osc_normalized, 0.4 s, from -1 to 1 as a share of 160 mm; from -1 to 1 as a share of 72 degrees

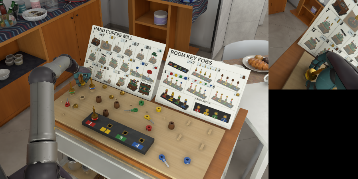R 586 495 864, 0 0 -100, 98 20 0, 32, tips 15 20 124, 24 67 125, 6 68 125, -10 40 66, -21 39 59. Base. Camera -104 -610 1783, 56 55 -61, 69 -72 -1

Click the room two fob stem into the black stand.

[0.000, 0.000, 0.000, 0.000, 0.000, 0.000, 0.39, 0.000, 0.000, 0.000, 0.001, 0.003, 0.001, 0.000, -0.013, 0.001, 0.000, 0.000, 0.000, 0.000, 0.000, 0.000, 0.000, 0.000, 0.000]
